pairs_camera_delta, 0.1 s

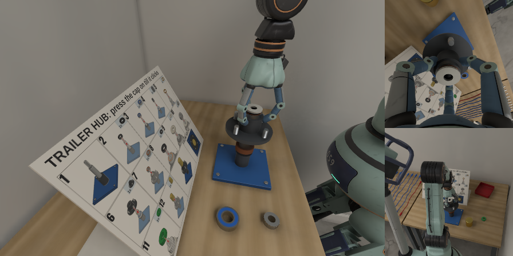R 156 -33 471, -1 82 57, 20 56 -80, 48, tips 0 -32 145, 26 16 145, -29 18 146. Base. Camera 418, 1 -83 -56

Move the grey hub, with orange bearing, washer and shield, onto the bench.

position x=+0 y=-29 z=-20 grip=-15 thumb thumb_x=+0 thumb_y=+39 thumb_z=-22 index index_x=-44 index_y=-25 index_z=-35 middle middle_x=+45 middle_y=-30 middle_z=-37 | base forward=+0 left=+0 turn_left=+0.0
